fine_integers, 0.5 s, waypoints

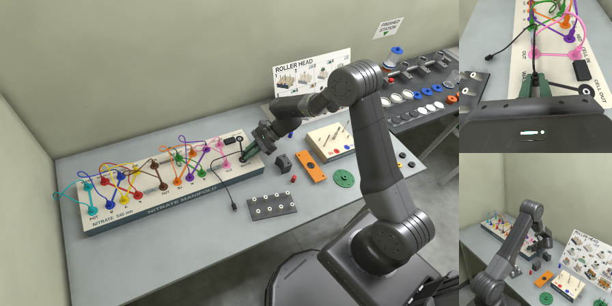R 612 85 79, 18 75 -64, 97 -23 1, 14. Base. Camera 131 595 1009, 45 -40 -80, -61 -79 5
61237,8522,7904,-19140,-15255,-9096,1421,0,0,0

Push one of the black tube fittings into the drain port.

61100,8543,6341,-19315,-15343,-8883,20,7,14,0
